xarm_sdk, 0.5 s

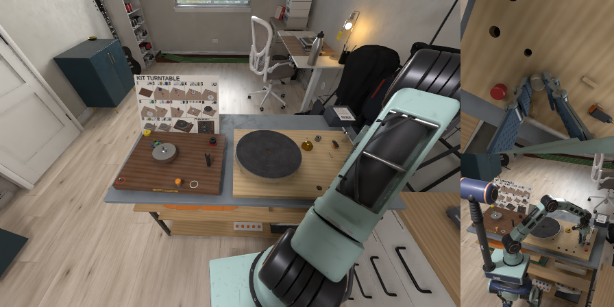R 388 -456 48, 0 0 -100, 79 62 0, 25. Base. Camera -2 124 641, 66 -9 -74, -14 -99 0
arm.set_servo_cartesian([387.8, -455.6, 48.3, -179.9, 0.0, 128.2])
arm.set_gripper_position(152)
base.move(0.0, 0.0, 0.0)

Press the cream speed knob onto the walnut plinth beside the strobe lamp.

arm.set_servo_cartesian([388.5, -445.2, 90.1, -179.9, 0.1, 129.7])
arm.set_gripper_position(92)
